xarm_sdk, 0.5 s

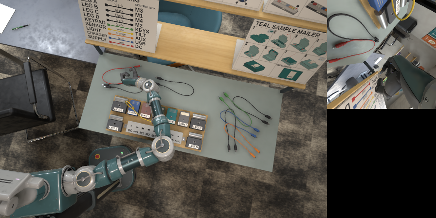R 598 -349 1036, 95 23 -23, -30 87 -39, 12, tips 18 28 106, 18 66 108, 6 43 74, -10 40 66, -22 39 59. Base. Camera 164 -511 2155, 16 -1 -99, -13 -99 -1
arm.set_servo_cartesian([598.0, -348.7, 1036.1, -120.5, 62.8, -104.2])
arm.set_gripper_position(103)
arm.move_thumb(17.5, 27.8, 105.9)
arm.move_index(17.7, 65.6, 107.7)
arm.move_middle(5.8, 43.1, 73.7)
arm.move_ring(-9.8, 40.1, 65.8)
arm.move_little(-21.6, 39.2, 59.3)
base.move(0.0, 0.0, 0.0)

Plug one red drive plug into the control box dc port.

arm.set_servo_cartesian([559.4, -349.6, 1015.5, -158.7, 41.5, -109.7])
arm.set_gripper_position(101)
arm.move_thumb(17.5, 28.0, 105.8)
arm.move_index(18.0, 65.5, 107.8)
arm.move_middle(5.8, 43.2, 73.8)
arm.move_ring(-9.9, 40.2, 65.6)
arm.move_little(-21.2, 39.2, 59.4)
base.move(-0.1, -0.2, 0.0)
